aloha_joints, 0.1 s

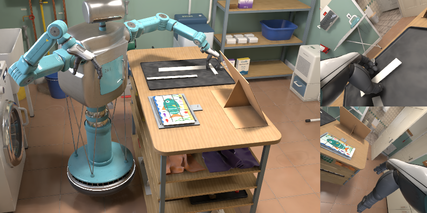R joints -2 92 65 113 110 -100 9, 360 -400 363, 0 0 -100, 92 38 0, 96, tips 15 -12 123, 21 106 124, 4 106 125. L joints 78 89 -84 83 62 -47 53, 467 662 34, 0 0 -100, -71 -70 0, 40, tips 16 -19 124, 24 -74 125, 6 -74 125. Torso joints 239. Base. Camera 1395 -1398 1050, -47 72 -52, 83 56 2
[1.361, 1.552, -1.459, 1.442, 1.077, -0.825, 0.930, 0.42, 0.016, -0.019, 0.124, 0.024, -0.074, 0.125, 0.006, -0.074, 0.125, -0.037, 1.601, 1.136, 1.965, 1.923, -1.740, 0.163, 1.00, 0.015, -0.012, 0.123, 0.021, 0.106, 0.124, 0.004, 0.106, 0.125, 0.239, 0.000, 0.000, 0.000]

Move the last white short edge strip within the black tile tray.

[1.341, 1.541, -1.471, 1.439, 1.057, -0.800, 0.962, 0.19, 0.016, -0.030, 0.124, 0.024, -0.062, 0.125, 0.006, -0.062, 0.125, -0.036, 1.600, 1.136, 1.965, 1.923, -1.741, 0.163, 1.00, 0.015, -0.012, 0.123, 0.021, 0.106, 0.124, 0.004, 0.106, 0.125, 0.239, 0.000, 0.000, 0.000]
